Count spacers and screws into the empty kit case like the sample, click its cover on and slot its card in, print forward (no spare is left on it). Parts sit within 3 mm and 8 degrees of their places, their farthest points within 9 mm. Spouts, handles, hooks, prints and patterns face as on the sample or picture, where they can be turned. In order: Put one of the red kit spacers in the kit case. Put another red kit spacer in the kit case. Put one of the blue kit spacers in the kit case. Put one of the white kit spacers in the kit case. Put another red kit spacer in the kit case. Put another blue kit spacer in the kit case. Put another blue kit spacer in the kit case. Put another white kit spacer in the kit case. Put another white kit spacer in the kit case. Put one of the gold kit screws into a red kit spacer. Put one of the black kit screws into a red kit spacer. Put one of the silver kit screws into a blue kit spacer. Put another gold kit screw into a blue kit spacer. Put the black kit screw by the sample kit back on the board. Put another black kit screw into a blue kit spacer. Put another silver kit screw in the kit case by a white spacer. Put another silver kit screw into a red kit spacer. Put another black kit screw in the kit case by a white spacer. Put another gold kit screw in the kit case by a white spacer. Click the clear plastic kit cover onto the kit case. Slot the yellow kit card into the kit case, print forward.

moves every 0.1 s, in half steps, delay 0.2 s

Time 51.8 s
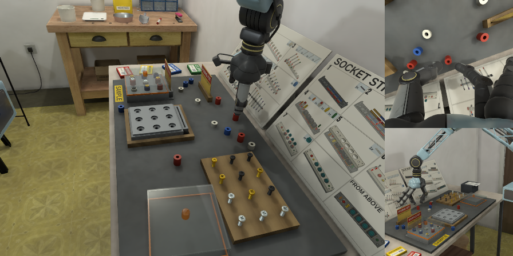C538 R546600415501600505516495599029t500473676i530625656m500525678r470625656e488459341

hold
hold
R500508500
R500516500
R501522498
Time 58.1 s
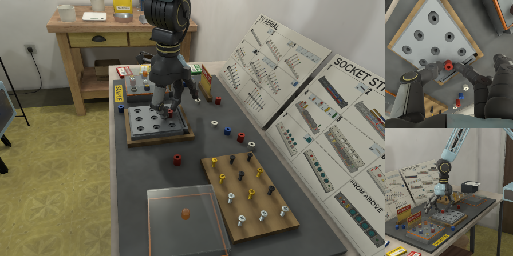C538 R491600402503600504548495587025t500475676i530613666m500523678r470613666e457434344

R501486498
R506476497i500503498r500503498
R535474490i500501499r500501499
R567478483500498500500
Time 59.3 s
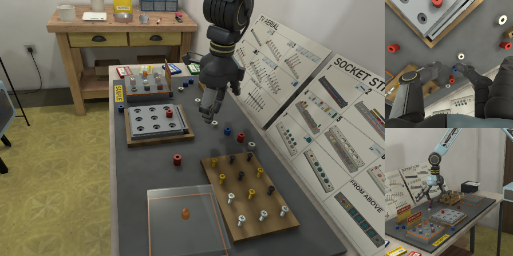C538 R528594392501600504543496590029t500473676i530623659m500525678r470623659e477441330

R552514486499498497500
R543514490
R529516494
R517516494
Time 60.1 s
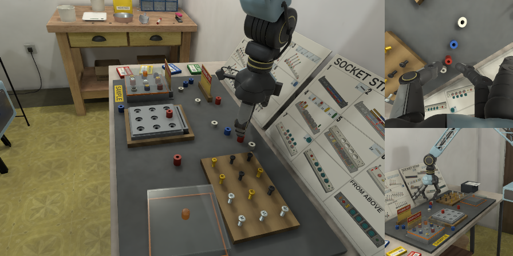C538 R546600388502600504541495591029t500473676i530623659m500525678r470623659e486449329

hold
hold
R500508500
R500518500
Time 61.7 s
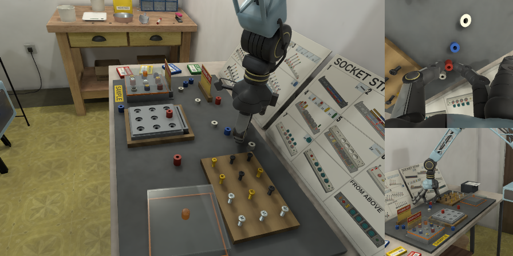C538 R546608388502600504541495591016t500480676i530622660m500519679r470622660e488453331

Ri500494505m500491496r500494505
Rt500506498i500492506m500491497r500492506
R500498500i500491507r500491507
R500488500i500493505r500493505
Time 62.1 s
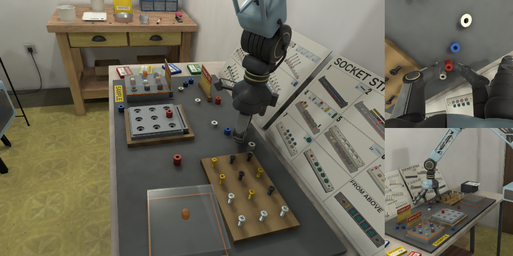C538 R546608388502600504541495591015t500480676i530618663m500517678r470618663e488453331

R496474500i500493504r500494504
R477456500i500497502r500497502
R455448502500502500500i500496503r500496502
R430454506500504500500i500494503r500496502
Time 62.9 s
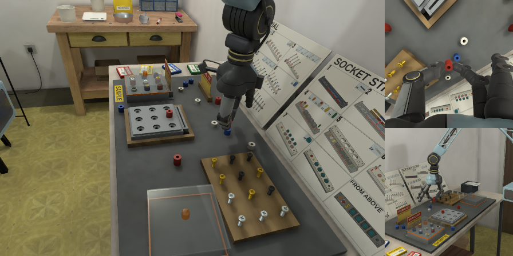C538 R529595389503600504544495590014t500480676i530604673m500517678r470604672e473438330

R407500505499504502500
R419502504500504500500i500499500r500499500
R434502503500504500500i500496502
R448502502
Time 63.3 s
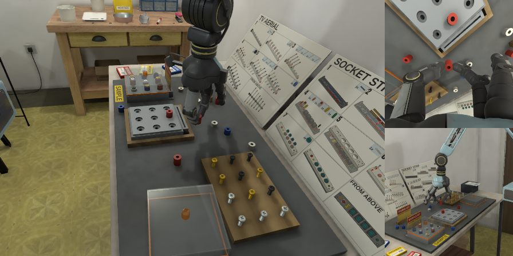C538 R508595390503600504547495588014t500480676i530603673m500517678r470600675e463432333

R459502504i500496502r500497501
R468502503501500503500
R477504500
R487504499i500497501r500497501
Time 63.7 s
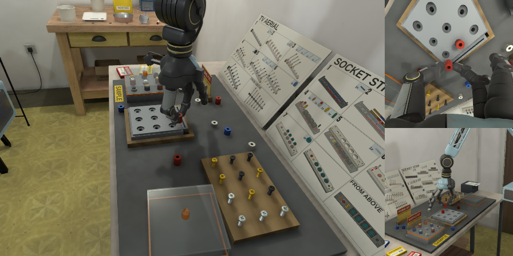C538 R497595391503600504548495588014t500480676i530599675m500517678r470598675e458430335

R493504500
hold
hold
hold
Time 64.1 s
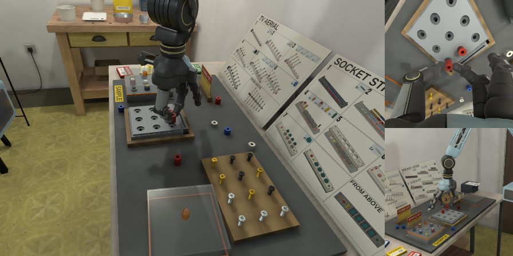C538 R494596391502600504548495587014t500480676i530595676m500517678r470594676e458430335

hold
hold
R500504500
R500510500
R500514500
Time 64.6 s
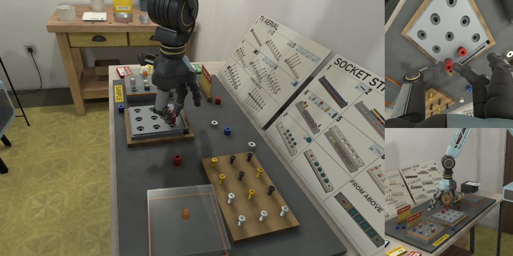C538 R494597391502600504548495587014t500480676i530595676m500517678r470594676e458430335

R501512498
R501510498
R500508500t500505498i500499500m500494498
R500506500t500502499i500499500m500498499
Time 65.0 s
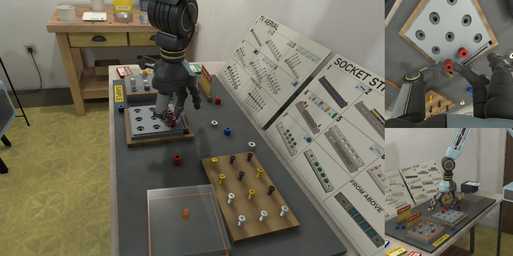C538 R494599390502600505548495587014t500480676i530595676m500517678r470594676e460432337

R500504500t500499500i500501500m500501500
Ri500501500
Rt500499500
Rt500498500m500501500
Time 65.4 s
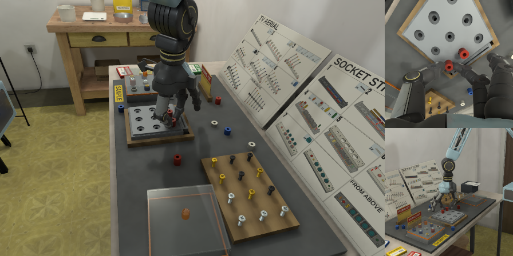C538 R494600391502600505548495587017t500479676i530596676m500519678r470594676e460432338

Rt500496500m500503500
Rt500495500m500504500
Rt500497500i500509495r500510495
Ri500517491r500517491
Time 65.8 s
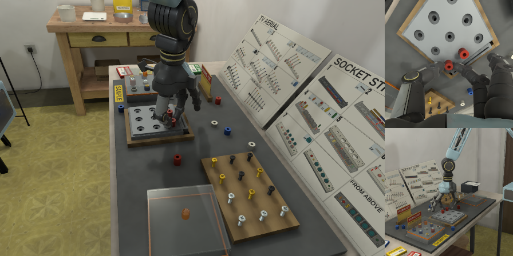C538 R494600391502600505548495587023t500476676i530595676m500522678r470594676e460432338

Ri500520488r500517491
Ri500516489r500516489
Ri500511491r500514489
Rt500499500i500509493m500501500r500512491
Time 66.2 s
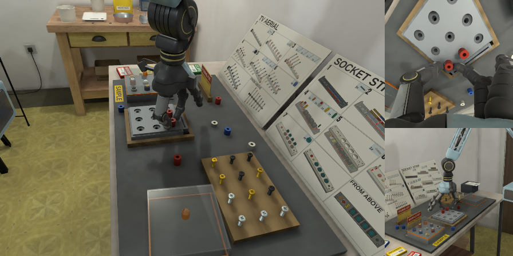C538 R494600391502600505548495587026t500475676i530615665m500523678r470612667e460432337

R500488500t500498500i500506495m500502500
R505476499i500504497
R531472502m500501500
R565478507i500503497
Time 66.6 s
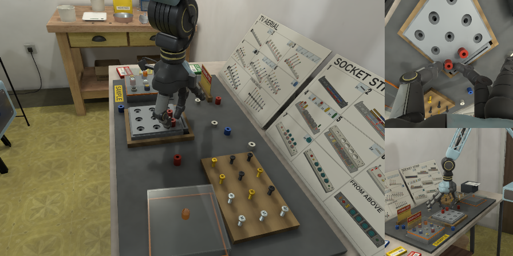C538 R494598391502600504548495587028t500473676i530623659m500525678r470624657e459431336

R589488510500502500500i500502498r500501499
R598494510
R598498510i500502498
R595502508
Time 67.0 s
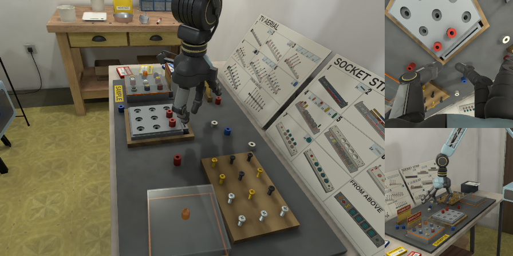C538 R512595393502600504549495587029t500473676i530623659m500525678r470623658e466434334

R582508506r500502498
R568512507
R553514505
R539516504
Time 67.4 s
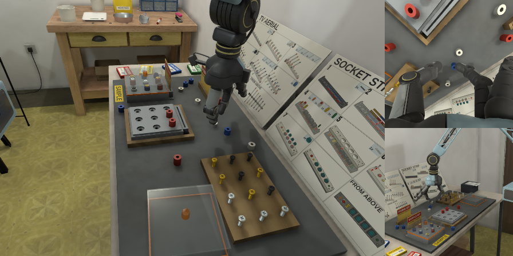C538 R530596394502600504549496587029t500473676i530623659m500525678r470623659e476442333

R524518502
R513518501
R506514501
R503508499
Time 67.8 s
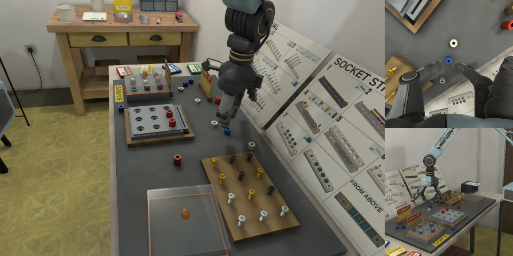C538 R536600395502600504549495587029t500473676i530623659m500525678r470623659e480447334

hold
R500500500
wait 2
R500508500
R500518500
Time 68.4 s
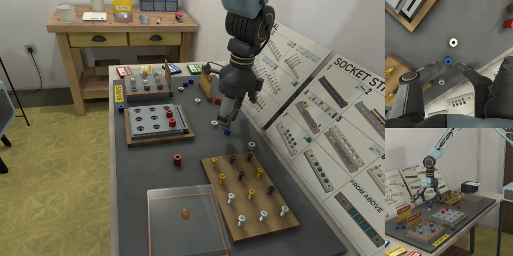C538 R537601395502600504549495587029t500473676i530623659m500525678r470623659e481447335

R500524500
R498524499
R498518499
R500514500t500502500i500502498m500498500r500502498
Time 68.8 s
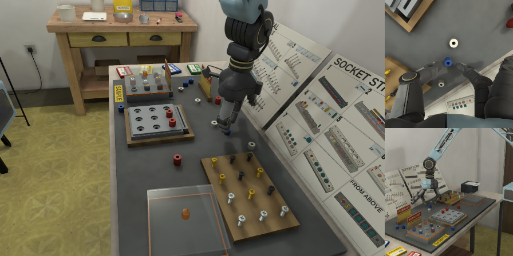C538 R537605395502600504549495587029t500473676i530623659m500525678r470623659e483450336

R500510500t500505500m500495500
R500506500t500505500m500495500
Rt500505500m500495500
Rt500505500m500495500
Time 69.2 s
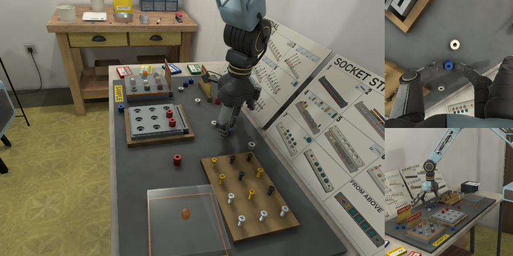C538 R537608395502600504549495587024t500475676i530622660m500522678r470622659e484451337

Rt500505500m500495500
Rt500502499m500497499
Rt500504498i500501499m500493497r500500499
Rt500505498i500496503m500490496r500495504
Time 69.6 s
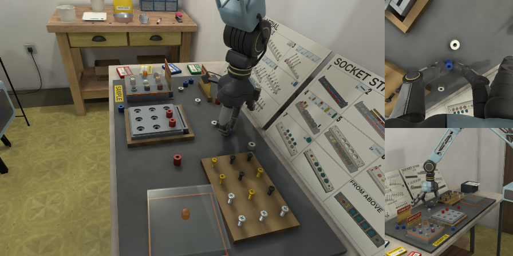C538 R537608395502600505549495587017t500479676i530622660m500519679r470622659e484451337

Ri500492506r500492506
Rt500506498i500492506r500493505
R500498500i500495504r500496503
R500488500i500499501r500499501
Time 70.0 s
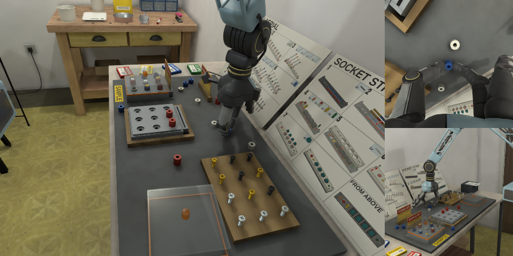C538 R537608395502600504549495587016t500479676i530610669m500518678r470610669e484451337

R498474499500498500500
R490450497500492500500
R481432496500486500500i500499501
R456432493500480500500
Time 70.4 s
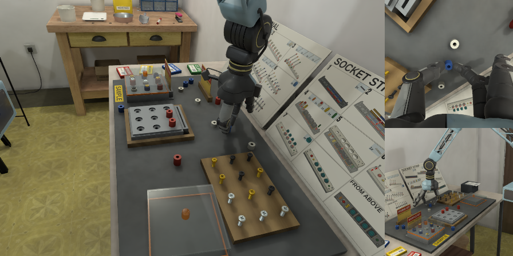C538 R536602395502600505547495588016t500479676i530609670m500518678r470608670e481447335

R430446490500476500500
R413468487499476502500
R404486486499476502500
R401498487499476502500
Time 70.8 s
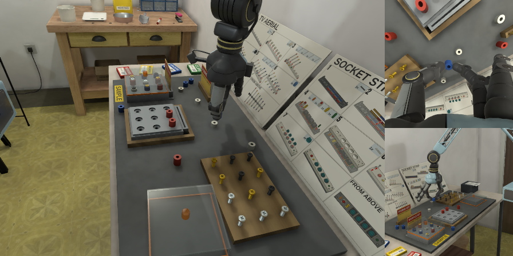C538 R522590393502600505531495595016t500479676i530608670m500518678r470609670e472436329

R400500486500476500500
R404500486500476500500
R411502486499478502500
R424506488499482502500
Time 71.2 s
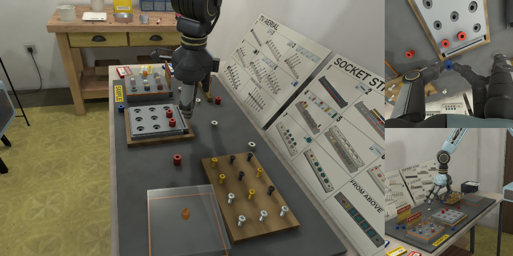C538 R501590390502600505513494599016t500479676i530608670m500518678r470609670e462429327

R436510491499484502500
R451514493499488502500
R466518494499492502500
R479520497
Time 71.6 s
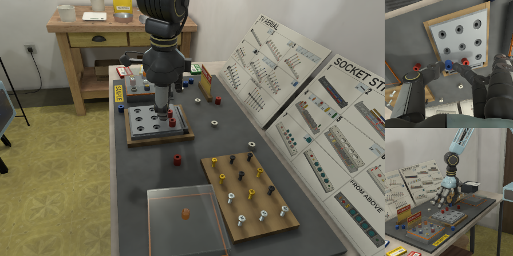C538 R486592388500600505501495600016t500479676i530608670m500518678r470609670e458427327

R488520498500498500500
R496514500
R498508499
hold
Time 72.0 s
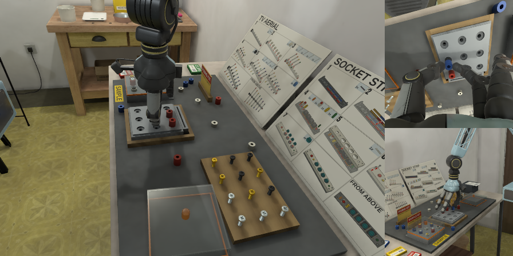C538 R483596387500600505499495600016t500479676i530608670m500518678r470609670e458428330

R500500500
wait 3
R500504500
R500510500
R502512501
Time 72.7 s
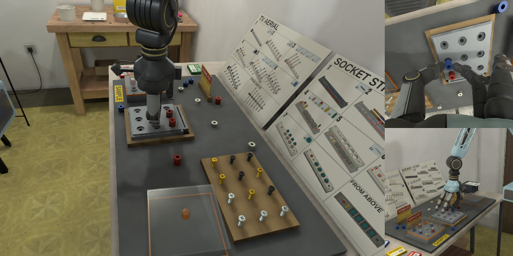C538 R483597387500600505499495600016t500479676i530608670m500518678r470609670e459428330

R500512500
R500510500
R500508500t500505499m500493498r500499500
R500506500t500502499m500498499r500499500
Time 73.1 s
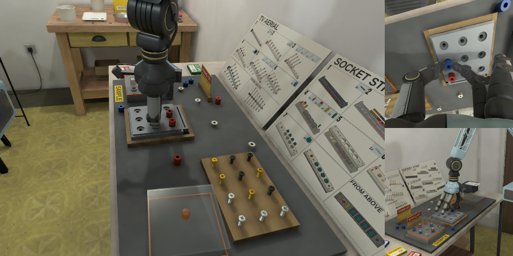C538 R483600388500600505499495600016t500479676i530608670m500518678r470609670e460430332

R501504498t500499500m500501500r500501500
Rr500500501
Rt500499500r500501500
Rt500499500m500501500
